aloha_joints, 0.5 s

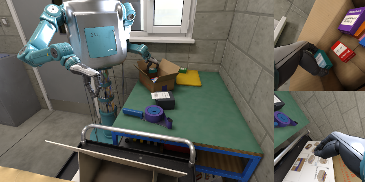R joints 45 36 -41 93 49 -53 -14, 584 -182 1092, 34 -3 -94, 66 71 22, 0, tips 15 41 124, 22 51 125, 5 50 125. L joints -36 2 12 132 -31 -98 68, 120 401 922, -26 2 -97, -9 -100 1, 66, tips 16 -7 124, 21 -88 125, 4 -88 125. Torso joints 473. Base. Camera 1150 -269 1409, -78 39 -49, 46 89 -3
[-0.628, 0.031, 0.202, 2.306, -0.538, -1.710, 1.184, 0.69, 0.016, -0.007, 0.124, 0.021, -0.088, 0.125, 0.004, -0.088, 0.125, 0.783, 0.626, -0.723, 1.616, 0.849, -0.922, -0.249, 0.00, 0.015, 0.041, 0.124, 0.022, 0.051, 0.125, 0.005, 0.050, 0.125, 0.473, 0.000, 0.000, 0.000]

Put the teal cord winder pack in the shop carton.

[-0.620, 0.198, 0.055, 2.050, -0.458, -1.611, 1.480, 0.54, 0.016, -0.024, 0.123, 0.021, -0.077, 0.125, 0.004, -0.081, 0.125, 0.782, 0.627, -0.724, 1.616, 0.849, -0.921, -0.249, 0.00, 0.015, 0.043, 0.124, 0.021, 0.048, 0.124, 0.005, 0.049, 0.125, 0.474, 0.000, 0.000, 0.000]
